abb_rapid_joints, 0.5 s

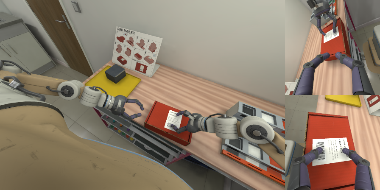R joints 51 22 -72 93 -51 -20 133, 380 10 974, 14 63 -76, 99 -2 17, 54, tips 0 -35 145, 0 35 147. L joints 16 75 -60 134 -11 -13 98, 296 184 1039, 44 -69 -57, -83 -7 -56, 14, tips 0 16 146, 0 -15 147. Torso joints 659. Base. Head 31 53. Camera 77 39 1521, 52 31 -80, 51 -86 0
T_ROB_R: MoveAbsJ [51.1,22.0,-71.9,92.7,-50.6,-19.9,133.0], vmax, fine, tool0;
T_ROB_R: g_MoveTo 53.8;
T_ROB_R: Set_thumb [0.0,-35.3,145.5];
T_ROB_R: Set_index [0.0,35.1,146.7];
T_ROB_L: MoveAbsJ [16.0,75.3,-59.9,134.4,-10.6,-13.5,97.6], vmax, fine, tool0;
T_ROB_L: g_MoveTo 14.4;
T_ROB_L: Set_thumb [0.0,15.9,145.9];
T_ROB_L: Set_index [0.0,-15.1,147.0];
Set_torso [659.2];
Set_base [0.0,0.0,0.0];
Set_head [30.7,52.7];

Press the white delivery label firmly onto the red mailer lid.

T_ROB_R: MoveAbsJ [50.7,21.7,-72.2,91.1,-49.9,-19.6,131.6], vmax, fine, tool0;
T_ROB_R: g_MoveTo 55.1;
T_ROB_R: Set_thumb [0.0,-37.0,147.2];
T_ROB_R: Set_index [0.0,35.4,146.7];
T_ROB_L: MoveAbsJ [16.1,76.6,-59.5,133.9,-10.5,-11.8,98.0], vmax, fine, tool0;
T_ROB_L: g_MoveTo 13.7;
T_ROB_L: Set_thumb [0.0,15.6,146.6];
T_ROB_L: Set_index [0.0,-15.0,147.0];
